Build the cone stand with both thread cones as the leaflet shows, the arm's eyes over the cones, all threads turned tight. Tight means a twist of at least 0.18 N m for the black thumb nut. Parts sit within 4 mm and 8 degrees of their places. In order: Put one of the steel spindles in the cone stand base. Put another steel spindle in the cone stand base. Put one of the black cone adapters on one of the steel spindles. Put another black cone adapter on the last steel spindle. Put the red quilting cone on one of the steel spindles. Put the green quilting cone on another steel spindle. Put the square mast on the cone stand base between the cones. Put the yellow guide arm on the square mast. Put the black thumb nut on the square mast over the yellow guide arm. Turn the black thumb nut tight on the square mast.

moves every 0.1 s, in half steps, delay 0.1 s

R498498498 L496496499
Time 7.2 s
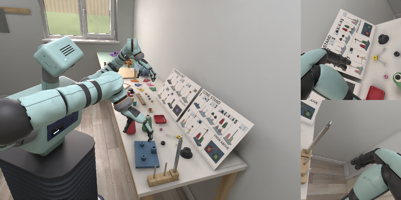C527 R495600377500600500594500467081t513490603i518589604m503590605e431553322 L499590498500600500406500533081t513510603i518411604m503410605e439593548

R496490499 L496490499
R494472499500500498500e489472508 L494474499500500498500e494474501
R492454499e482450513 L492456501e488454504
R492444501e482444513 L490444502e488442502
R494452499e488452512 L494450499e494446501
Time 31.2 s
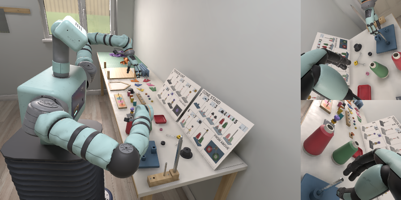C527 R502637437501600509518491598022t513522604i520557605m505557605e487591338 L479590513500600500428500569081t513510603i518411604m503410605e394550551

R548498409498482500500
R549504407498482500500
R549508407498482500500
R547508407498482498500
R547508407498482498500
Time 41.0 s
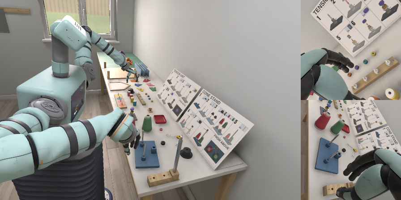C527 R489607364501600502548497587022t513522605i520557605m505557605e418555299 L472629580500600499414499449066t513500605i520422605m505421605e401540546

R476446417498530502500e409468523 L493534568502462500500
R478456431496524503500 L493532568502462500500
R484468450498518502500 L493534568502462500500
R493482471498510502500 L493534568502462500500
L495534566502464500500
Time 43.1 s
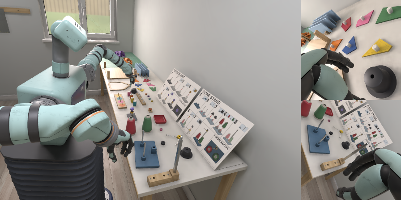C527 R484596346500600500567500574022t513522605i520557605m505557605e401549304 L468654624500600500481500402066t513500605i520422605m505421605e416569561

hold
L513510506
L529524513
L524538512
L513548506
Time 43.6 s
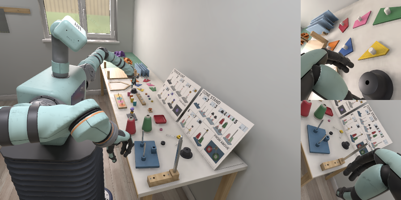C527 R484596346500600500567500574022t513522605i520557605m505557605e401549304 L473658626500600499480499402066t513500605i520422605m505421605e419574562

L504538501502500500500
L498524500
L496510499
hold
L500496498
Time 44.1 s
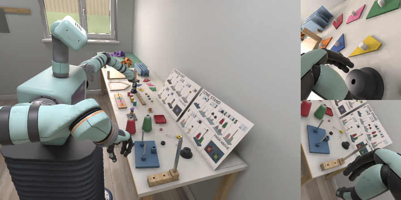C527 R484596346500600500567500574022t513522605i520557605m505557605e401549304 L474666627500600500480500402066t513500605i520422605m505421605e422582562

hold
Lt500498500i500503500m500503500
Lt500496500i500505500m500505500
Lt500496500i500505500m500505500
Lt500496500i500505500m500505500
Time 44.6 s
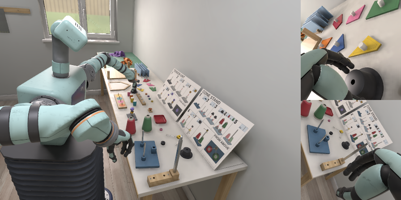C527 R484596346500600500567500574022t513522605i520557605m505557605e401549304 L474666627500600500480500402060t513498605i520425605m505425605e422582562

Lt500496500i500505500m500505500
Lt500496500i500505500m500505500
Lt500496500i500505500m500505500
Lt500496500i500505500m500505500
Lt500496500i500505500m500505500
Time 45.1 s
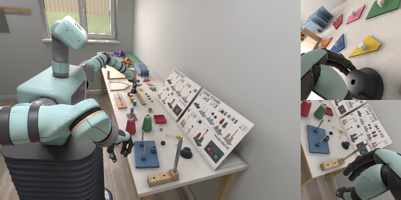C527 R484596346500600500567500574022t513522605i520557605m505557605e401549304 L474666627500600500480500402047t513492605i520433605m505432605e422582562

Lt500496500i500505500m500505500
Lt500496500i500505500m500505500
Lt500497500i500501500m500501500
Lt500490499i500503499m500503499
Lt501483498i499506499m500506498
L498494498t501483498i499507499m500507498
L498484498t501482497i499509498m500509497
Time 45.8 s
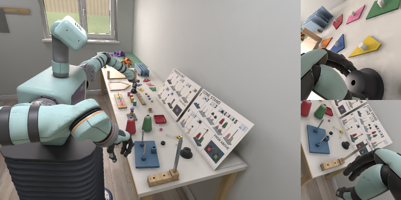C527 R484596346500600500567500574022t513522605i520557605m505557605e401549304 L474666627500600500480500402039t513488605i520437605m505437605e422582562

L498470498i499510498m500510497
L501444494
L504420485500502500500
L510416462500508500500
L518426436500512500500
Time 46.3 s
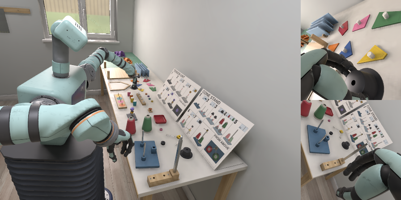C527 R484596346500600500567500574022t513522605i520557605m505557605e401549304 L475653624500600500479500402038t513488605i520438605m505437605e419574562

L527444416500516500500
L531464404498518500500
L532478399498520500500
L532484399498520500500
L534486399498520500500
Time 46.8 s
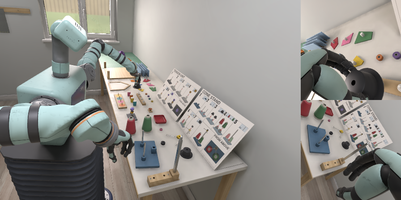C527 R484596346500600500567500574022t513522605i520557605m505557605e401549304 L483642600500600501463501407038t513488605i520438605m505437605e414560558

L533486397498520500500
L531486395498520500500
L531488397498520500500
L534488399498520500500
L533488397498520500500
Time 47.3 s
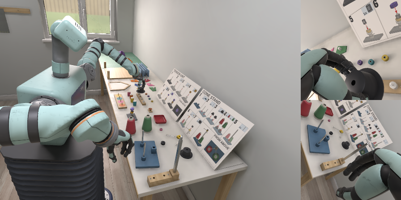C527 R484596346500600500567500574022t513522605i520557605m505557605e401549304 L493639569500600501445501417038t513488605i520438605m505437605e415560558

L532488399498520500500
L530486400498520500500
L526486398500518498500
L521488397500518498500
L517488396498520500500
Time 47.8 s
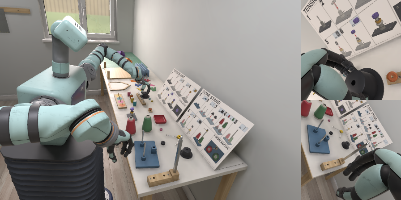C527 R484596346500600500567500574022t513522605i520557605m505557605e401549304 L502636541500600501430501428038t513488605i520438605m505437605e423570560

L513486396498520500500e552542497
L507486395500520500500e557538490
L503488394500520500500e561538490
L499488395498520500500
L495486395498520500500
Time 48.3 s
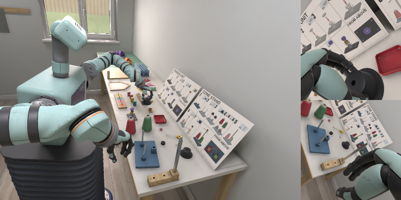C527 R484596346500600500567500574022t513522605i520557605m505557605e401549304 L504633511500600500418500443038t513488605i520438605m505437605e440581558

L493488396500518500500
L495488395500518500500
L494486393498520500500
L493486396498520500500
L493488396500520500500
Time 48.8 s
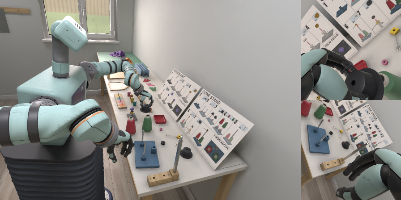C527 R484596346500600500567500574022t513522605i520557605m505557605e401549304 L503630482500600500409500459038t513488605i520438605m505437605e463587545

L493488396500520500500
L493486396498520500500e568502420
L493488396498518500500e561502415
L493494398498518500500e552504412
L494498402498518500500e543510416
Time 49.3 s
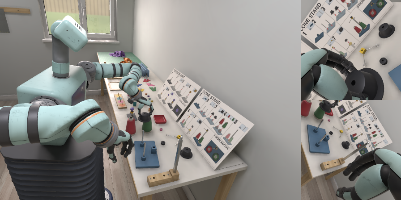C527 R484596346500600500567500574022t513522605i520557605m505557605e401549304 L502628452500600501403500477038t513488605i520438605m505437605e482586521

L495508424498516500500
L496518452498510500500
L496512478
L495502497498502498500
hold
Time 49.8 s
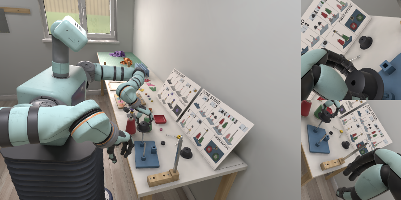C527 R484596346500600500567500574022t513522605i520557605m505557605e401549304 L501631439500600500401500485038t513488605i520438605m505437605e486590510

hold
L498498502
hold
L500500502
L501504504
